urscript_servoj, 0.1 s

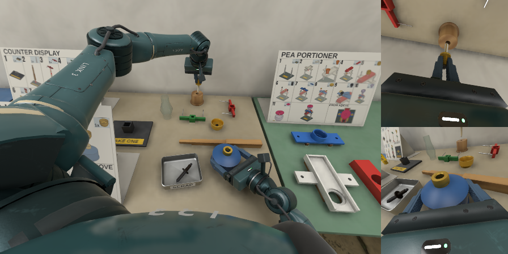R joints 19 16 -52 96 -118 23 -38, 437 113 34, 40 88 -24, 91 -41 0, 96. L joints 94 35 -109 52 -96 61 47, 688 372 133, 39 19 -90, -43 90 1, 10. Torso joints 383. Base. Head 32 46. Camera 98 43 512, 59 37 -72, 53 -84 0
servoj([0.3332, 0.2870, -0.9090, 1.6731, -2.0642, 0.4002, -0.6631]) # right
rq_move(32) # right
servoj([1.6459, 0.6077, -1.9042, 0.9069, -1.6818, 1.0564, 0.8248]) # left
rq_move(232) # left
set_torso([0.383])
set_base([0.000, 0.000, 0.0000])
set_head([0.5645, 0.7974])

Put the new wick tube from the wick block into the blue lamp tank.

servoj([0.3335, 0.2872, -0.9086, 1.6727, -2.0631, 0.4008, -0.6629]) # right
rq_move(60) # right
servoj([1.7058, 0.6829, -1.9298, 1.1598, -1.7483, 1.0873, 0.9723]) # left
rq_move(255) # left
set_base([0.000, 0.000, 0.0001])
set_head([0.5618, 0.7959])
